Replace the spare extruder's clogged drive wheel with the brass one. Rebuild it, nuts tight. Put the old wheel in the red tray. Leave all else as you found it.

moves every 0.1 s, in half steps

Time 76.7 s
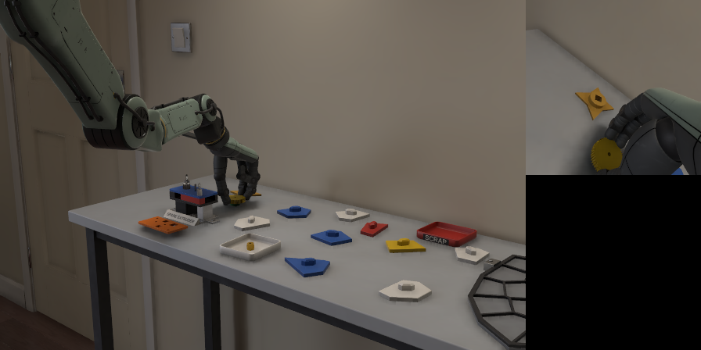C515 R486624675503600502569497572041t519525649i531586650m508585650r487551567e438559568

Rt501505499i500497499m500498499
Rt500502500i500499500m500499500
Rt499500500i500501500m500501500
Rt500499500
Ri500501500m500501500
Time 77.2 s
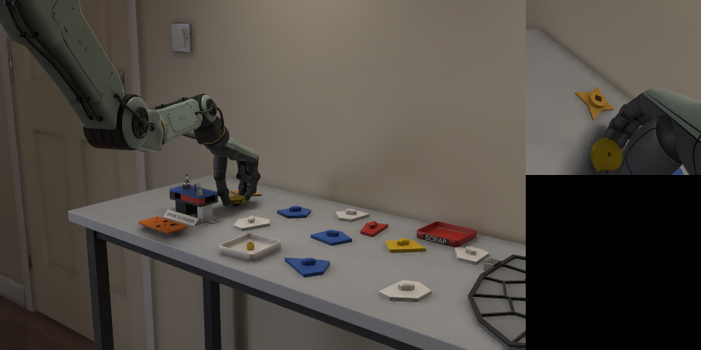C515 R486624675503600502569497572043t518524649i531587650m508586650r487551567e438559568

Rt500499500i500501500m500501500
R500498500t500497500i500503500m500503500
R500486500t500494500i500507500m500507500r500499503
R500472500t501492500i500509500m500509500r500497507
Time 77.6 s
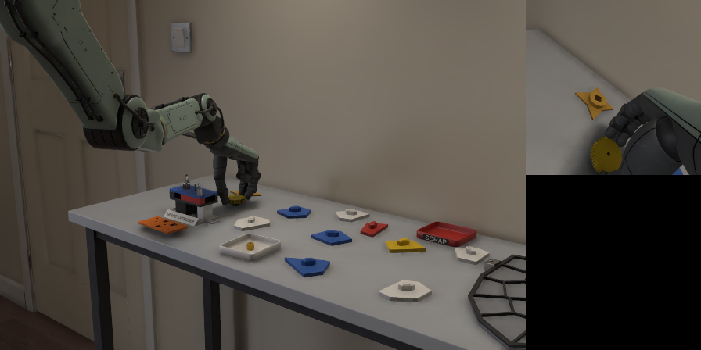C515 R486623675503600502569497572050t518521649i531590650m508589650r487551568e438559568

R500456500t501495500r500497508
R500444500r500498507
R501426501r500500505
R501414501r500500504
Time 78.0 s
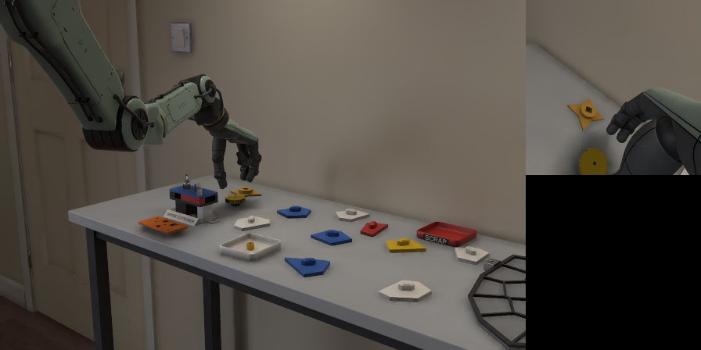C515 R486610675503600503569496572061t519516649i531597650m508596650r487548577e438559567

R500428500
R500452500i500499500
R500476500
hold
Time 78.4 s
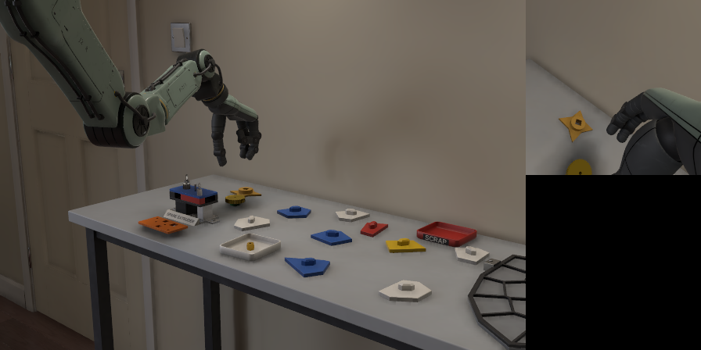C515 R486598675503600503569496572061t519516649i531596650m508596650r487548579e438558569

hold
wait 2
Rt500497500i499505500m499495498
Rt500488501i496514501m498479487
Rt500478500i493523500m498463466
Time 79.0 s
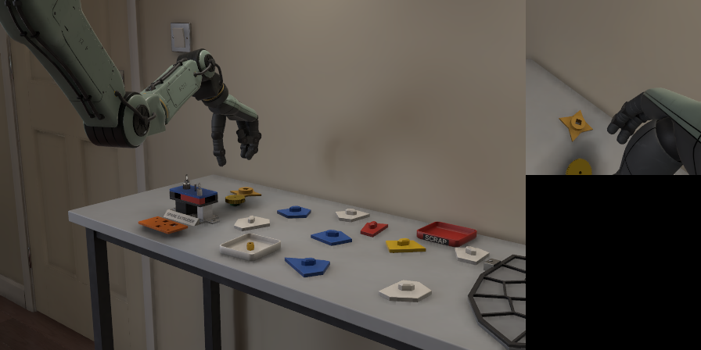C515 R486598675503600502569497572064t519512649i530602651m507588646r487548579e438558569

Rt500476499i491523498m500464450
Rt500483498i492514497m501481458
Ri497506498m501494480
Ri498502499m501497492
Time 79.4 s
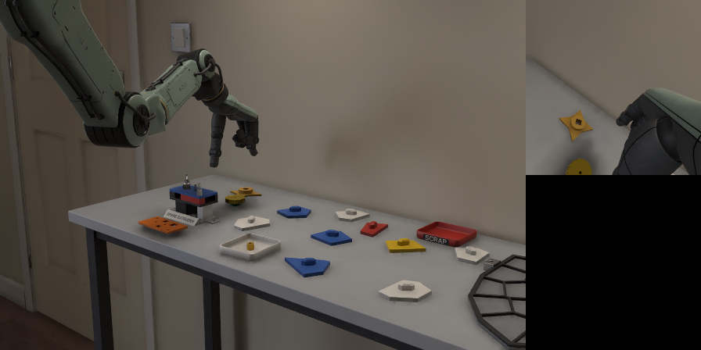C515 R486598675503600502569497572081t519488648i520624649m507554596r487548579e438558569

Rm500499495
Rt500501500i499498500
R498498496t500504501i499496501
R495498490t500508501i500493501m500500499
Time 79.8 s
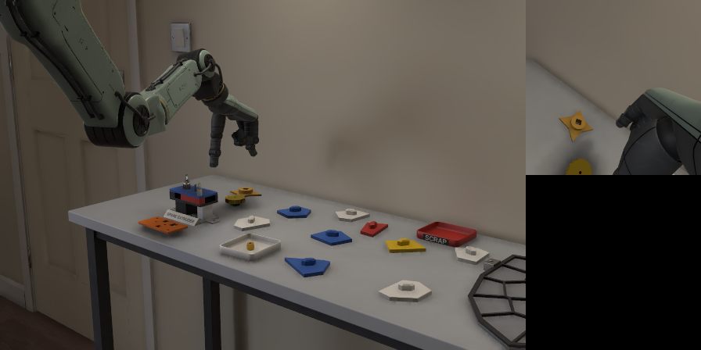C515 R486598674503600502569497572078t519489648i519619650m508553590r487548579e438558568

R491498484t500510501i500494500
R487498478t500511500i500493499
R486498471t500510500
R483498466501500499500t500510500
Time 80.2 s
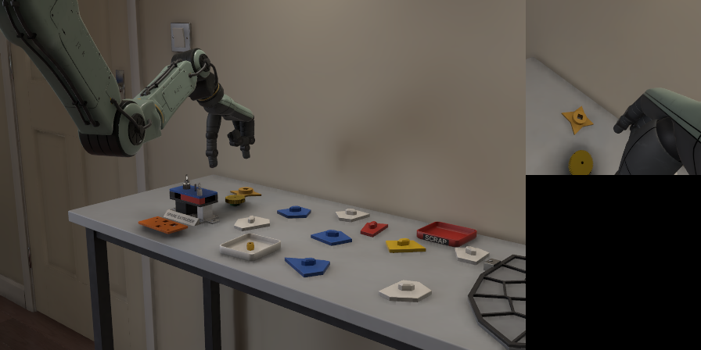C515 R483598670503600502569496572059t519502649i519608651m508553590r487548579e436562564

R478498462t500509499i500498499
R476500457t500510493i500494500
R478502456500498500500t501511487i500490496
R478502456t502510484i500489490
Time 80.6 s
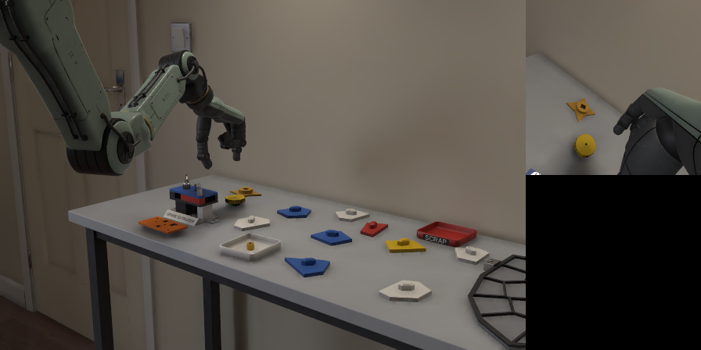C515 R479598662504600504569495572046t520514645i519605650m508553590r487548579e432569556

R478500459500500500500t502506488i502490485
R478500459t501506492i502491485
R476502457500500500500t501507496i502491490
R479504457t500510498i501491496
